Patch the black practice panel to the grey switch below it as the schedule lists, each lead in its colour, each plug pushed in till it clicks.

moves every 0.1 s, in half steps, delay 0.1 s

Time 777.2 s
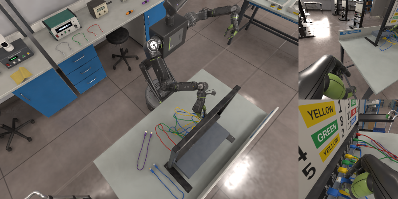C560 R583780369544577453426500432002t515535624i516558625m507545563r490543556l478541551e519777440 L657760551446577465446500584014t515474624i515433626m507456574r490460566l479461560e617758628

hold
R498498500
hold
hold
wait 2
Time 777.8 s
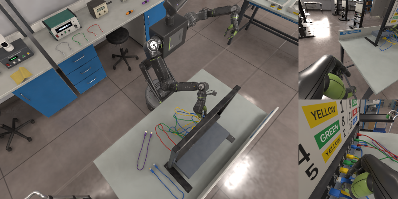C560 R583780368544576453426500432002t515535624i516558625m507545563r490543556l478541551e519777440 L657760551446577465446500584014t515474624i515433626m507456574r490460566l479461560e617758629

R498498498
R501498494
R503498494
R503498494
hold
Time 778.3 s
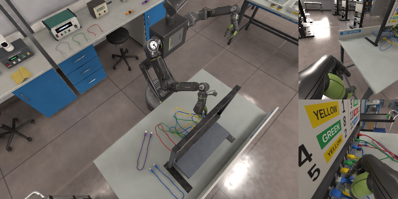C560 R584780367544577453426500432002t515535624i516558625m507545563r490543556l478541551e520776440 L657760551446577465446500584014t515474624i515433626m507456574r490460566l479461560e617758629

hold
hold
R502498498
R505498497
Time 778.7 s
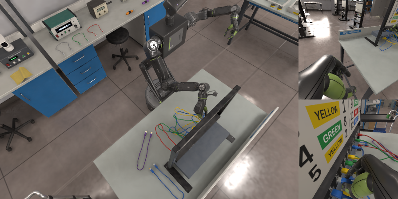C560 R584780367544577453426500432002t514535624i516558625m507545563r490543556l478541551e520776440 L657760551446577465446500584014t515474624i515433626m507456574r490460566l479461560e617758628

R505498495
R505498497
R505500497
hold
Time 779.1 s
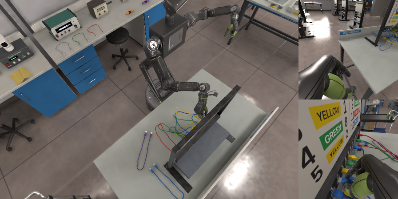C560 R585780367543577453426500433001t514536624i516559625m507545563r490543556l478541551e521775440 L657760551446577465446500584014t515474624i515433626m507456574r490460566l479461560e617758628

Rt505516495
hold
R504500499t505519493i504479491
R509500497t506529487i506469485
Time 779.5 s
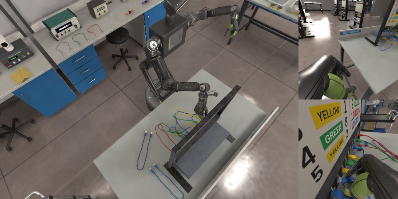C560 R585780367544577453426500432001t515535624i516559625m507545563r490543556l478541551e521775440 L657760551446577465446500584014t515474624i515433626m507456574r490460566l479461560e617758628

R510500498t505531485i506468483
R516498498i505467483
R519500497t506530486
R521500495
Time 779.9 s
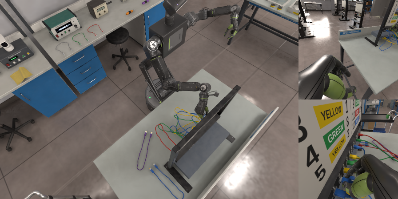C560 R586779366543577452426500433000t514537623i516559626m507545563r490543556l478541551e523774440 L657759552446577465446500584014t515474624i515433626m507456574r490460566l479461560e617758628

R523502493
R526502492t505530486
R526504490
R523502493
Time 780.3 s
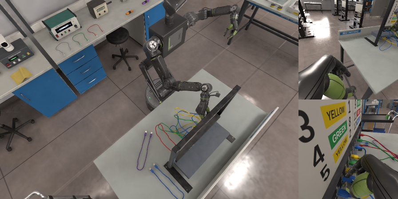C560 R588779365542577452425500434000t513539623i515561626m507545563r490543556l478541551e525773440 L657759552446577465446500584014t515474624i515433626m507456574r490460566l479461560e617758628

R521504493
hold
hold
R511504496
R502504498
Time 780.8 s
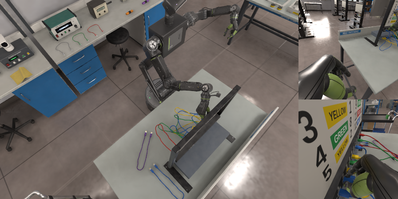C560 R588779365542577452425500434000t512539623i515561626m507545563r490543556l478541551e525772440 L656759552446577465446500584014t515474624i515433626m507456574r490460566l479461560e617758628

R496502499e485506494
R492502501
hold
Rt504529486
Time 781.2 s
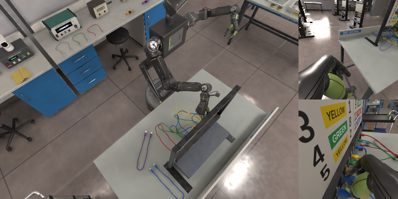C560 R587779366543576452426500433000t514538623i516561626m507545563r490543556l478541551e523774439 L657760552446576465446500584014t515474624i515433626m507456574r490460566l479461560e617758629

R496500499
hold
hold
hold
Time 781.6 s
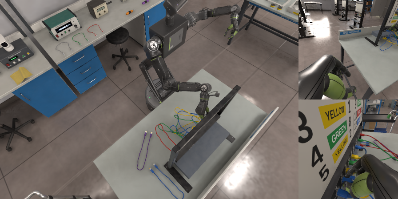C560 R587779366544576453426500432000t514538623i516560626m507545563r490543556l478541551e522774439 L657760551446577465446500584014t515474624i515433626m507456574r490460566l479461560e617758629

R498500498t503523490i504473488
Rt501508497i501491497
R498500498t500499500i500501500
Rt500497500i499503500
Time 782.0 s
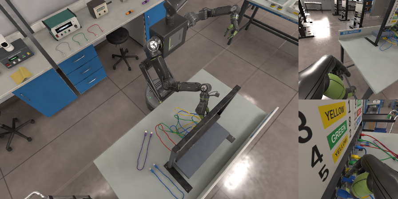C560 R587780366544576453426500432002t513536623i516561626m507545563r490543556l478541551e522774439 L657760551446577465446500584014t515474624i515433626m507456574r490460566l479461560e617758628

Rt500496500i499505500
hold
hold
Rt500498500i500503500
